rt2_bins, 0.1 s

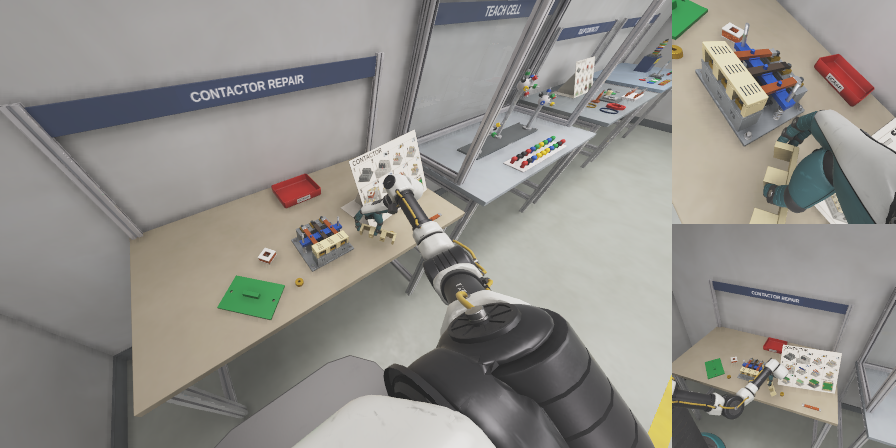R 492 -452 77, -11 14 -98, 85 52 -2, 49, tips 16 15 124, 24 78 125, 6 80 125, -10 43 56, -22 41 51. Base. Head -32 46. Camera 61 -48 708, 59 -36 -72, -52 -85 0

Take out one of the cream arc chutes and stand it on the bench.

0 126 128 127 122 124 138 163 128 128 128 128 128 128 128 128 128 128 128 128 128 128 128 128 128 128 128 128
